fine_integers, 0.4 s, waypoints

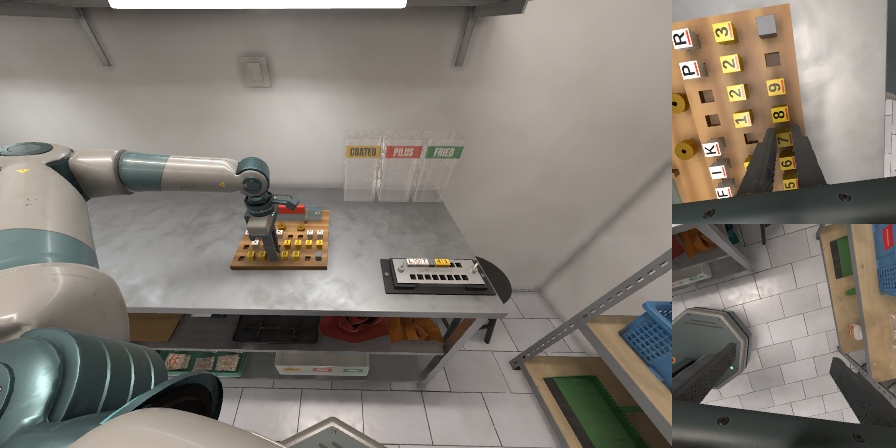R 338 -499 238, 0 0 -100, 0 -100 0, 128. L 465 387 42, 0 0 -100, -91 -41 0, 20. Base. Head 24 41. Camera 130 34 550, 69 31 -66, 41 -91 0
33802,-49857,23785,-31403,7,31,12800,46528,38693,4229,-26359,17092,-57,2042,0,0,0,4197,7132

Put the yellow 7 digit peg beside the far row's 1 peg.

33821,-49842,23786,-31405,6,16,12800,46556,38576,6156,-26358,17096,-64,0,2,-3,2,4173,7135
